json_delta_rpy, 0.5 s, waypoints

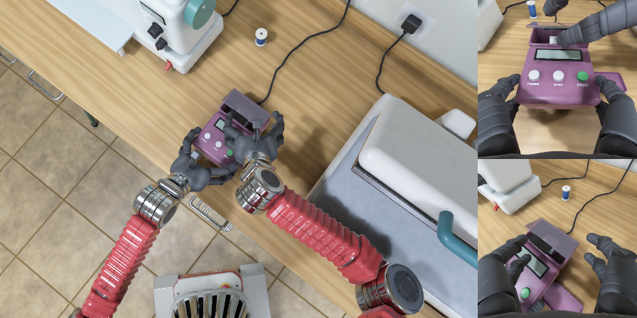R 660 -222 108, 76 -7 -64, -9 -100 0, 92, tips 18 -54 147, 18 54 146, -18 54 146, -18 -54 147. L 618 -122 42, 56 -56 -61, -71 -71 0, 116, tips 18 67 147, 18 -65 146, -18 -65 146, -18 66 146. Camera 398 -158 1031, 19 -2 -98, -13 -99 0

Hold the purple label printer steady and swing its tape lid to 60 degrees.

{"right": {"position": {"x": 7.2, "y": -8.4, "z": -6.4}, "rotation": {"roll": 0.1, "pitch": 0.1, "yaw": -0.1}, "grip": 0.74, "thumb": {"thumb_x": 0.0, "thumb_y": 0.1, "thumb_z": -0.3}, "index": {"index_x": 0.0, "index_y": 0.3, "index_z": 0.0}, "middle": {"middle_x": 0.0, "middle_y": 0.3, "middle_z": 0.0}, "ring": {"ring_x": 0.0, "ring_y": 0.0, "ring_z": -0.5}}, "left": {"position": {"x": -0.2, "y": -0.6, "z": 0.0}, "rotation": {"roll": 0.1, "pitch": 0.1, "yaw": -0.1}, "grip": 0.80, "thumb": {"thumb_x": 0.0, "thumb_y": -8.3, "thumb_z": 2.2}, "index": {"index_x": 0.0, "index_y": 16.1, "index_z": 2.5}, "middle": {"middle_x": 0.0, "middle_y": 16.1, "middle_z": 2.6}, "ring": {"ring_x": 0.0, "ring_y": -17.3, "ring_z": 3.0}}}
